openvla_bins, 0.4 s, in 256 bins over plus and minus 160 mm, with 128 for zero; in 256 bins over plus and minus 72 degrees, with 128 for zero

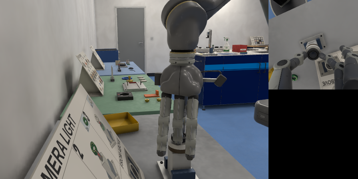R 117 108 581, 2 97 24, -27 23 -93, 37, tips 0 -31 175, 30 95 177, 0 29 178, -30 105 172. Base. Camera 376, -2 -97 -23

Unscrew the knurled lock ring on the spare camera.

128 128 128 126 50 109 37 128 128 128 128 128 128 128 128 128 128 128 128 128 128 128
